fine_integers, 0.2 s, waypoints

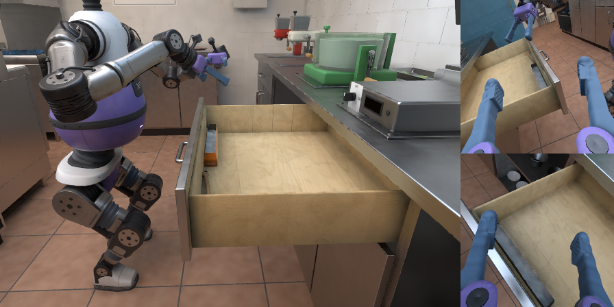R 483 -198 258, 61 55 -57, 67 -74 0, 100. L 472 116 273, -20 -98 -10, -98 21 -7, 100. Camera 501 -1210 428, 3 91 -41, 100 -4 0
48251,-19830,25797,-23580,-9070,-12283,9963,47228,11634,27305,10798,-14222,10683,10000

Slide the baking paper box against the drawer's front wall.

done
